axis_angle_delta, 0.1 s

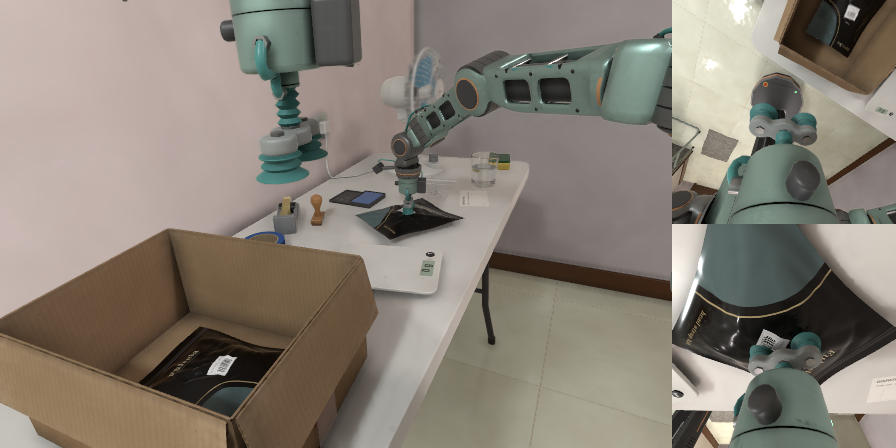R 441 -771 34, 0 0 -100, -1 -100 0, 0. L 456 43 405, 0 0 -100, 0 -100 0, 40. Camera 362 298 478, 24 -88 -40, -97 -23 -8

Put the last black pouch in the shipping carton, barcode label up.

right position: 0.0 0.0 1.1; rotation: 0.08 0.98 0.19 0.3
left position: 0.0 -0.1 0.0
